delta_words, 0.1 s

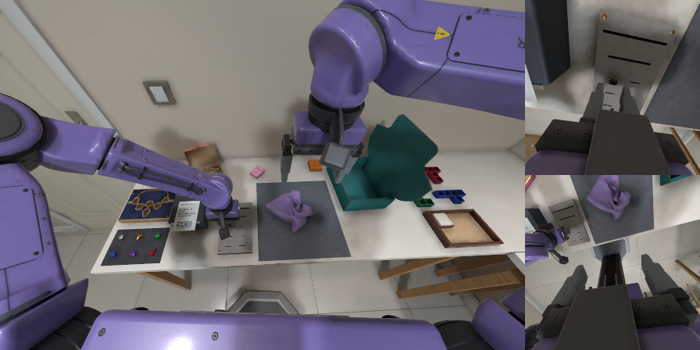R 96 265 219, 0 100 0, 100 0 -3, 94. L -121 585 256, 0 100 0, 100 0 5, 30. Base. Camera 645, 0 78 63, 100 0 0

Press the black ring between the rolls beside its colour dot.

R right 0 L down 3 tipaway 0 B500500500
